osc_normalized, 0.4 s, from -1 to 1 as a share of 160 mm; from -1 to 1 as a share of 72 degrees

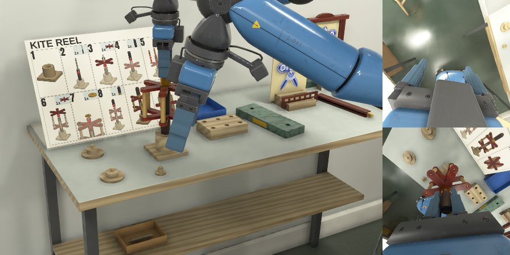R 628 -362 228, 0 0 -100, -6 -100 0, 26. L 561 171 299, 26 -4 -97, -14 -99 0, 94. Base. Camera 525 1033 675, 2 -92 -40, -100 -3 1

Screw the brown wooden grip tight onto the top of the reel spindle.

[0.001, 0.000, 0.000, 0.003, 0.006, -0.002, 0.13, 0.000, 0.000, 0.000, 0.000, 0.000, 0.000, -1.00, 0.000, 0.000, 0.000]
